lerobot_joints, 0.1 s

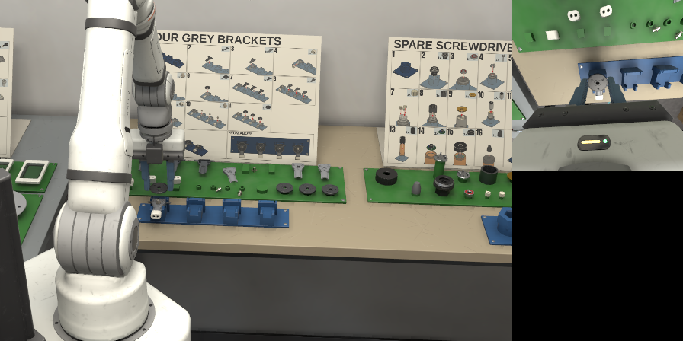R joints -38 26 124 -1 29 -5, 401 269 67, 2 1 -100, 69 -72 1, 37. Torso joints 480. Base. Camera -545 -913 1024, 62 59 -52, 70 -71 2
{"j1.pos": -38.4, "j2.pos": 25.7, "j3.pos": 123.6, "j4.pos": -0.5, "j5.pos": 29.5, "j6.pos": -4.8, "grip.pos": 34, "t1.pos": 479.8, "forward.pos": 0.0, "left.pos": 0.0, "turn_left.pos": 0.0}

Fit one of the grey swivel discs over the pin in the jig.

{"j1.pos": -38.5, "j2.pos": 25.6, "j3.pos": 123.8, "j4.pos": -0.5, "j5.pos": 29.0, "j6.pos": -4.2, "grip.pos": 30, "t1.pos": 479.8, "forward.pos": -0.1, "left.pos": 0.0, "turn_left.pos": 0.0}
